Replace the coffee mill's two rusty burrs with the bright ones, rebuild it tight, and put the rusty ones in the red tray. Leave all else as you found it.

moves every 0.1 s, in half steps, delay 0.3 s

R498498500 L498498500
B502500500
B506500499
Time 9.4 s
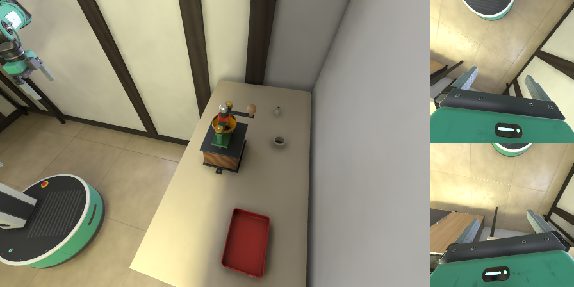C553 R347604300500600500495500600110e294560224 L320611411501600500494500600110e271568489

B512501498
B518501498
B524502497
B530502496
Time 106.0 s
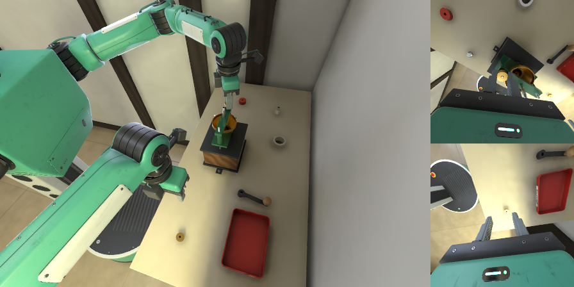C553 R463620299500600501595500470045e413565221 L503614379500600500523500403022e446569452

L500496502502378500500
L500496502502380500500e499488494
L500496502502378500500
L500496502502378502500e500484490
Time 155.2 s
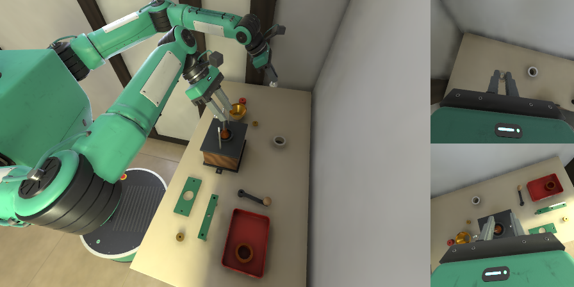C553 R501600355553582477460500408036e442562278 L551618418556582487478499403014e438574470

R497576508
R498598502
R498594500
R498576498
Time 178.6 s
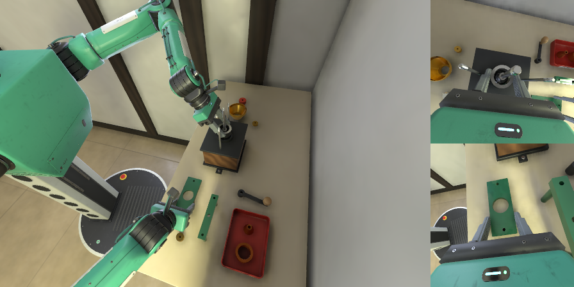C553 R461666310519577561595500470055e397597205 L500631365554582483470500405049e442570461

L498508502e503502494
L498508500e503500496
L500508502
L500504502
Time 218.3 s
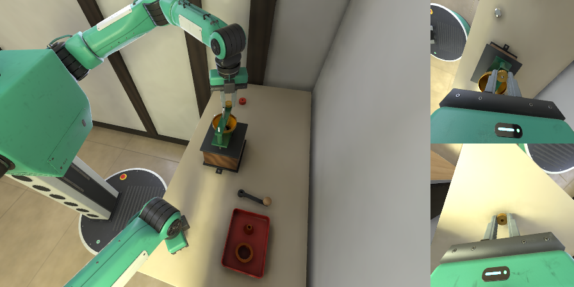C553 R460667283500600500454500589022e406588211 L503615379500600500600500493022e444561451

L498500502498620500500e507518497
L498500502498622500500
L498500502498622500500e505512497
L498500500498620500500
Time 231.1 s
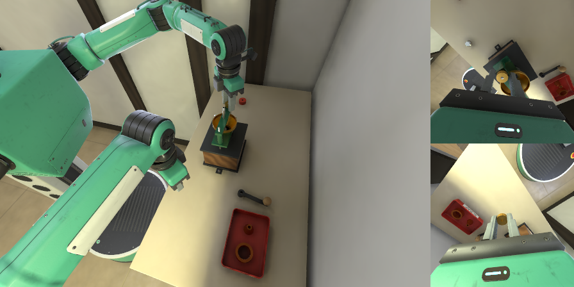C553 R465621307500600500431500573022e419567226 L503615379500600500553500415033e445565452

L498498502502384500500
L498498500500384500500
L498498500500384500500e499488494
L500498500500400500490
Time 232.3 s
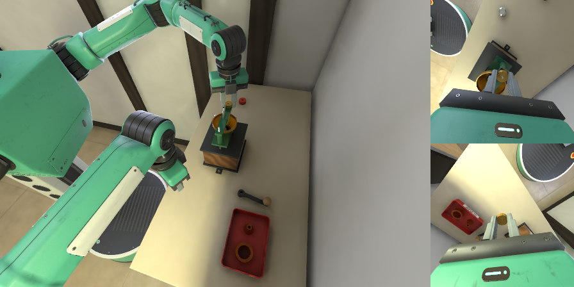C553 R465620307500600500432500573022e419567226 L503615379500600500600500508023e444562451

L498498502500542500500
L498498502500586500500e505514497
L498498502498604500500
L498498502498604500500e504512499
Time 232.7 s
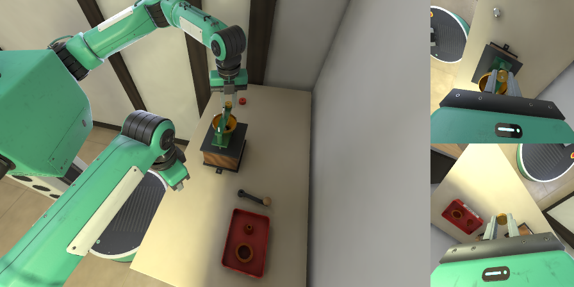C553 R465620307500600500432500573022e419567226 L503615379500600500600500502023e444562451

L498498502498604500500
L498498500500604500500
L500498500500604500500e505514495
L500498500498604500500
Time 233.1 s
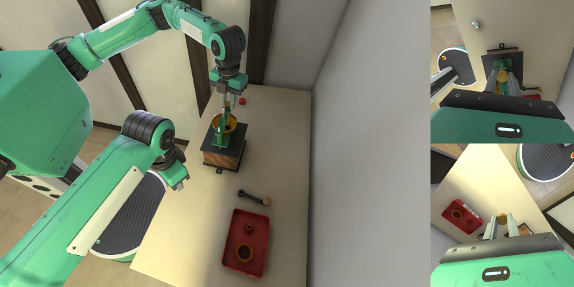C553 R465620307500600500431500573022e419567226 L503615379500600500578500438023e445565452

L500498500498606500500e505510495
L498498500498606500500
L498498500498604500500
L498498498498598500500e502510498
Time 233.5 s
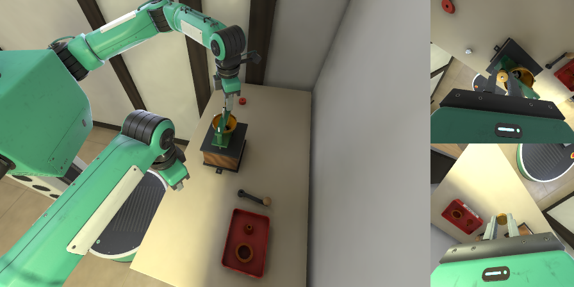C553 R465620307500600500431500573022e419567226 L503615379500600500513500401023e446567452

L498498498498562500500
hold
L498498500498504500500
hold
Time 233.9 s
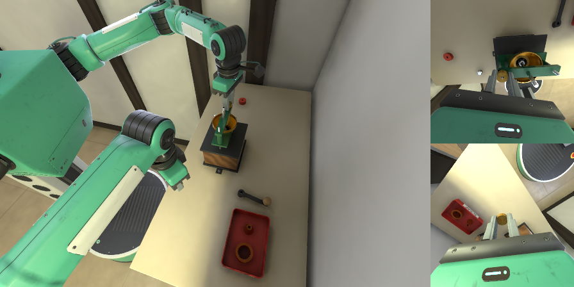C553 R465620307500600500431500573022e419567226 L503615379500600500441500419023e446569452

hold
L498496500500500500520
hold
hold
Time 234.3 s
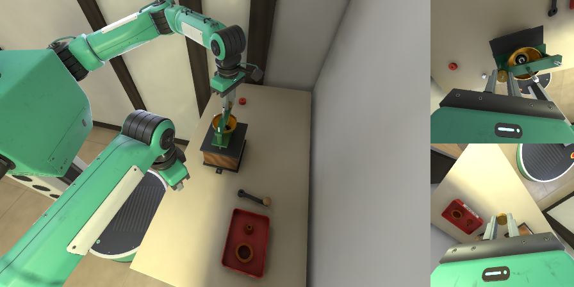C553 R465620307500600500431500573022e419567226 L503615379500600500433500426022e446569452

R500496502 L496494499
R506492513 L496482499
R515484529 L498466502498498500500
R531472554500498500500 L501450508498494500500
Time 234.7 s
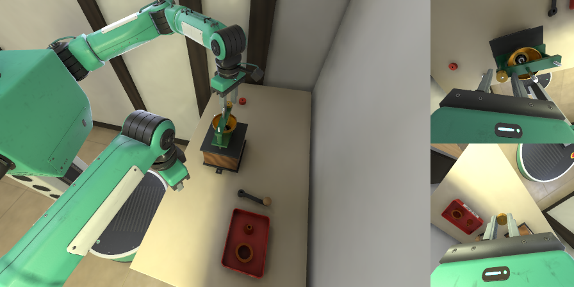C553 R465620307500600500432500573022e419567226 L503615379500600500433500426042e446569452

R548460577500496500500 L503444517500486500512
R557454591 L509464532500472500500
R560452598500496498500e553474604 L512494549500456500500e491494519
R562452598e546472609 L520524574502436500500e484506536
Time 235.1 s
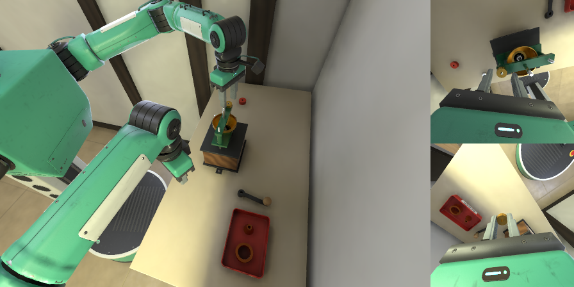C553 R469617313500600500431500573022e424566232 L503609379500600499435500424042e446567452

R561452596500496498500 L525542592502418500500e482518546
R554456586 L527552600500408500500e481528550
R544464573500498498500 L529554604500402500500e482528546
R534480552500498498500 L530554607502400500500e483526540
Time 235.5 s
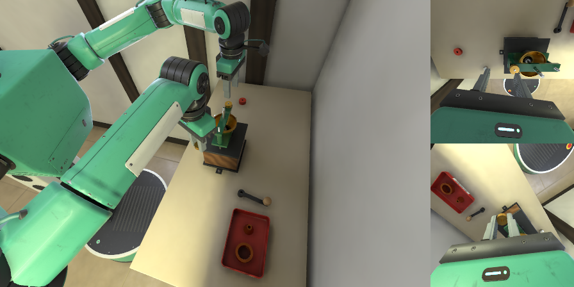C553 R482608333499600500429500571022e435560253 L506607389500600500462500408054e443565457

R521500532 L529554604502402500500e486524532
R510524512 L529554602502404500500
R502540500 L530554598502406500500
R498538498 L528550588502414498500
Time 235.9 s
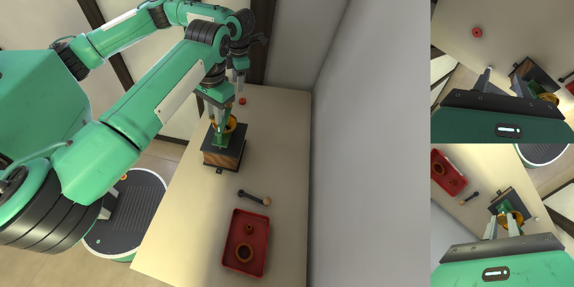C553 R493601350500600500428500569022e440557275 L514620415500600500540500408054e438571470

R498526498 L520552572502428498500e496522510
R496512497 L512564551500452498500
R496502497 L505580529500472500500
L502580511500488500500
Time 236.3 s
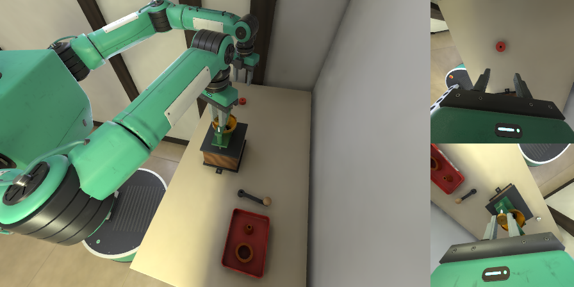C553 R495608351500600500428500569022e442561274 L520632435500600500588500453054e435577475

L500570500
L496548497
L496530499
Re501502504 Le506502491
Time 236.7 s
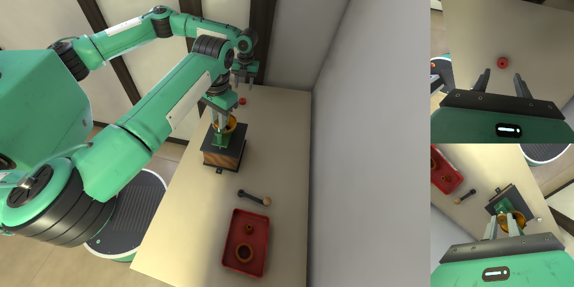C553 R495610351500600500428500569022e442561274 L522649441500600499595500470054e436585475

L496502497
hold
hold
hold
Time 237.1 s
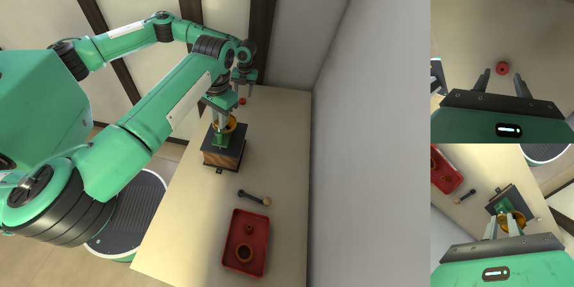C553 R494609351500600500428500569022e442561274 L522655441500600499595500470054e436586475

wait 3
L498496498
R497498495 L499496496
L499496494
hold
hold
R498498498
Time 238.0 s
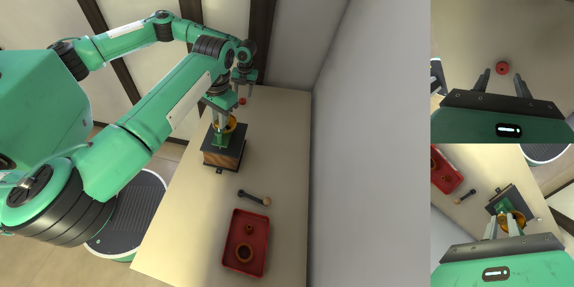C553 R494610350500600500428500569022e442561274 L522655441500600499595500470054e436586475

hold
hold
R496498497
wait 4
R496502497
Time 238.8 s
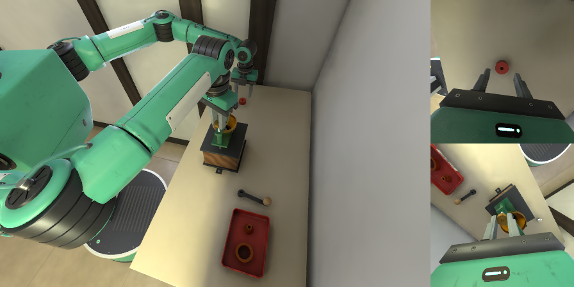C553 R494610350500600500428500569022e442561274 L522655441500600499595500470054e436586475

R496506497
R496508497
R498506498
R498506498
R496508497
R496508497
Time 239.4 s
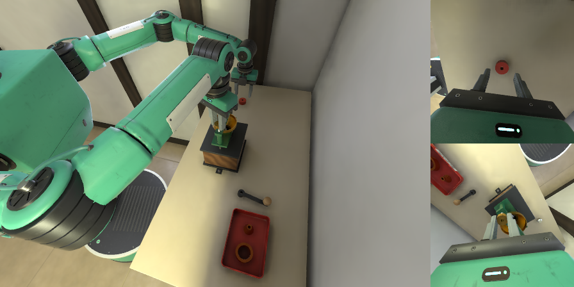C553 R494611350500600500428500569022e442562273 L522655441500600499595500470054e436586475

R496508497
R496508497
R496508497
R496506497
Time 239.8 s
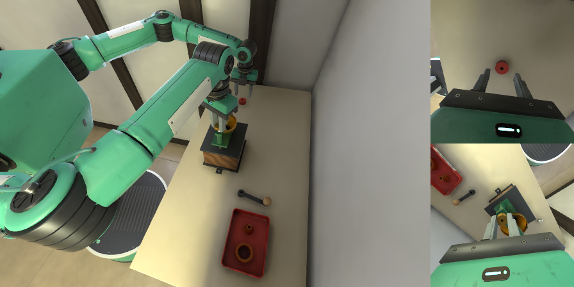C553 R494613350500600500428500569022e442563273 L522655441500600499595500470054e436586475

R496504497
hold
hold
R496500497500550500500 L496510499
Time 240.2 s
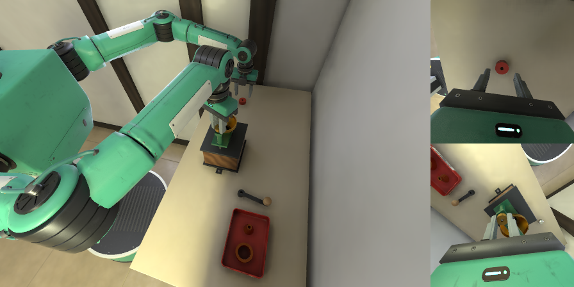C553 R494615350500600500428500569022e442564273 L522655441500600499595500470054e436586475

R496502497500600500500 L496524499
R496502497500618500500 L496536499502500500500
R496502497500620500500e497484508 L496542499
R496502497500622500500 L496534499
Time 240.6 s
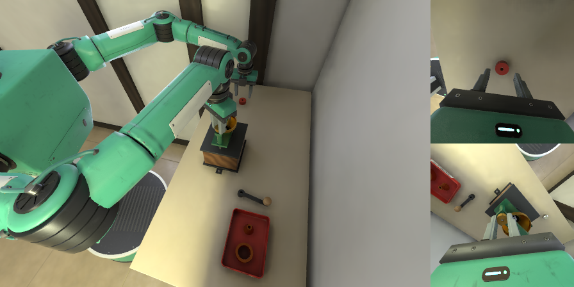C553 R494615350500600500447500585022e442564273 L522657441500600499595500470054e436586475

R496502497500624500500 L496520499
R496502497500622500500 L498506498
R497502495500622500500e496482510 L498502498500500500460
R497502495500622500500 L498500498500500500460
